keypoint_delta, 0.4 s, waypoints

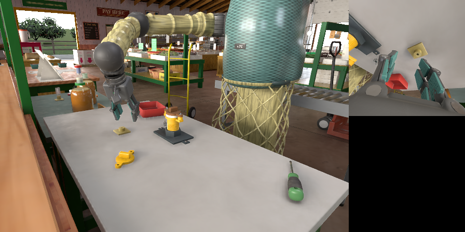R -170 250 765, 9 90 44, -98 0 19, 55. Camera 331, 0 32 95, 100 -2 0

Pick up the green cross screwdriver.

R449504481550491441585490525
